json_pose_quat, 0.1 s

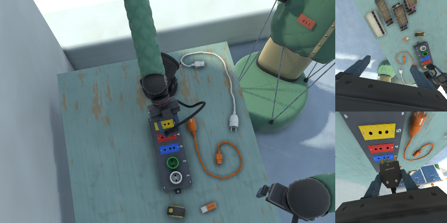R 749 -326 162, 44 54 -72, -77 64 0, 53. L 873 77 469, 0 0 -100, 0 -100 0, 110. Camera 1071 -163 1470, -28 -15 -95, -47 88 0
{"right": {"position": [0.749, -0.326, 0.162], "rotation": [0.340, -0.395, 0.838, 0.159], "gripper": 0.053}, "left": {"position": [0.873, 0.077, 0.469], "rotation": [0.001, -1.000, -0.001, 0.001], "gripper": 0.110}}

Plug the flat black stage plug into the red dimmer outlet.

{"right": {"position": [0.757, -0.333, 0.157], "rotation": [0.382, -0.333, 0.849, 0.150], "gripper": 0.043}, "left": {"position": [0.873, 0.078, 0.469], "rotation": [0.000, -1.000, 0.000, 0.001]}}
